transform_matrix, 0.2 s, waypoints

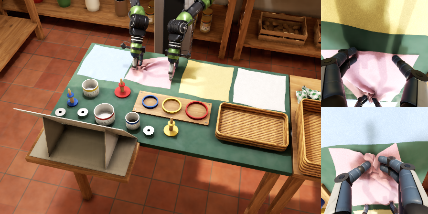R 424 -96 16, 0 0 -100, -100 0 0, 18, tips 0 -17 144, 12 17 145, -12 19 145. L 424 94 19, 0 0 -100, 100 0 0, 81, tips 0 50 145, 12 -48 146, -12 -48 146. Base. Camera 1642 294 1187, -63 -13 -76, -23 97 1
right matrix: -0.001 -1.000 0.001 0.424 -1.000 0.001 0.004 -0.096 -0.004 -0.001 -1.000 0.016; gripper: 0.018; thumb: 0.000 -0.017 0.144; index: 0.012 0.017 0.145; middle: -0.012 0.019 0.145
left matrix: 0.000 1.000 -0.003 0.424 1.000 0.000 0.000 0.094 0.000 -0.003 -1.000 0.019; gripper: 0.081; thumb: 0.000 0.050 0.145; index: 0.012 -0.048 0.146; middle: -0.012 -0.048 0.146
base: 0.000 0.000 0.000

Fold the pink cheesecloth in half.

right matrix: -0.006 -1.000 0.000 0.423 -1.000 0.006 -0.004 -0.096 0.004 0.000 -1.000 0.022; gripper: 0.021; thumb: 0.000 -0.018 0.145; index: 0.012 0.019 0.146; middle: -0.012 0.020 0.145
left matrix: -0.006 1.000 0.003 0.423 1.000 0.006 -0.003 0.093 -0.003 0.003 -1.000 0.026; index: 0.012 -0.048 0.147; middle: -0.012 -0.049 0.146
